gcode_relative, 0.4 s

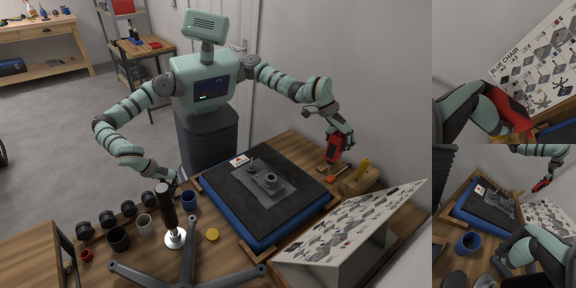R 537 -335 190, 0 0 -100, 34 94 0, 0, tips 10 36 103, 18 41 105, 3 42 105. L 729 206 335, 7 2 -100, -90 -42 -8, 35, tips 3 -14 104, 19 -60 105, 5 -64 106. Base. Camera 1110 -380 839, -72 29 -64, 40 92 -3

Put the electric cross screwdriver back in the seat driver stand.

T1 G91 G1 X0.0 Y0.0 Z0.0 A0.0 B0.0 C0.0 S0.2
T2 G91 G1 X32.4 Y85.0 Z24.4 A1.7 B-1.6 C2.1 S19.7
